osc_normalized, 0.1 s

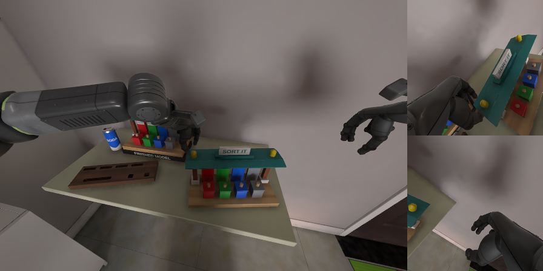R 428 -416 261, 0 0 -100, 98 -18 0, 41, tips 15 19 125, 24 75 125, 6 75 125, -10 40 66, -22 39 60. L 460 51 215, 3 -1 -100, -89 46 -3, 17, tips 16 -24 124, 16 -70 125, 7 -44 69, -10 -43 60, -22 -40 55. Base. Camera 120 0 500, 81 2 -58, 3 -100 0

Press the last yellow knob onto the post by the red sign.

[-0.001, 0.002, 0.001, 0.000, 0.000, 0.000, 0.15, 0.000, 0.000, 0.000, 0.000, 0.000, 0.000, 0.000, 0.000, 0.000, 0.000, 0.000, 0.000, 0.000, 0.000, 0.000, -0.057, 0.097, 0.090, 0.000, 0.000, 0.000, 0.61, 0.000, 0.000, 0.000, 0.000, 0.000, 0.000, 0.000, 0.000, 0.000, 0.000, 0.000, 0.000, 0.000, 0.000, 0.000, 0.000, 0.000, 0.000]
